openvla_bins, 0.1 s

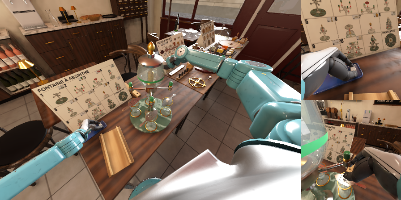R 4 -121 612, -41 85 32, -74 -52 44, 12, tips 15 28 124, 15 66 126, 6 44 74. L -306 152 608, 39 21 90, 75 49 -44, 4, tips 15 -33 124, 16 -59 126, 6 -44 69. Base. Camera 572, 0 -67 -74

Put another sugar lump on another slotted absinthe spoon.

128 128 128 128 128 128 32 128 128 128 128 128 128 128 128 128 128 124 124 128 128 128 0 128 128 128 128 128 128 128 128 127 128 128 128
